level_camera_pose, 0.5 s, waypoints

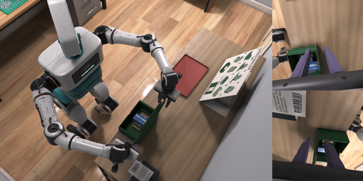R 10 1206 331, 26 88 40, -82 -1 57, 40. L 181 1186 574, -1 100 0, 82 1 -58, 40. Base. Camera 1348, 2 88 48, 100 -2 0
R502802333526588540418499557040 L545797393499600500582501442040 B500500500

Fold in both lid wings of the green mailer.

R504803335526588539418499557000 L545797393499600500581501442000
